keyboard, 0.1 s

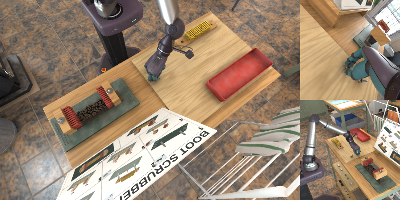R 36 634 329, 0 100 0, -63 0 -77, 8, tips 15 33 124, 23 55 126, 6 56 125, -10 42 56, -22 42 51. Base. Camera 660, 1 95 32, 100 -1 0

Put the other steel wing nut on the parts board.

> f1 x8 thumb -1 -6 2 index 1 4 1 middle 0 3 1
